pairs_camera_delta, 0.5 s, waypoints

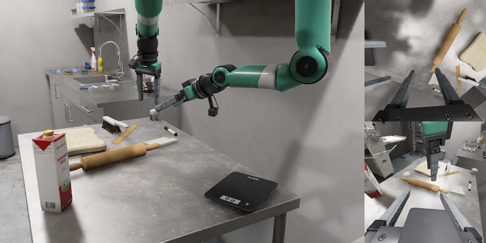R -49 -52 1079, -71 32 62, 58 -22 78, 80. L -118 -80 1145, -3 87 49, -91 -22 34, 53. Base. Camera 510, 0 -96 -27

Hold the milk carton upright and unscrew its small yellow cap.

R: position x=-1 y=+0 z=-1 | L: position x=-1 y=+0 z=-1 | base forward=+5 left=+72 turn_left=+15.3
